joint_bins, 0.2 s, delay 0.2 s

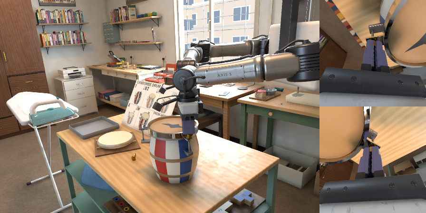R joints 92 6 -99 69 -85 82 69, 589 35 228, 0 0 -100, -11 -99 0, 3. L joints 93 30 -100 67 96 -82 -155, 658 228 228, 0 0 -100, -19 -98 0, 3. Torso joints 393. Base. Camera 904 927 536, -21 -94 -29, -97 23 -7

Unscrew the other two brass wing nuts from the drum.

128 128 131 128 127 131 40 0 132 128 123 129 132 130 217 0 125 128 128 128
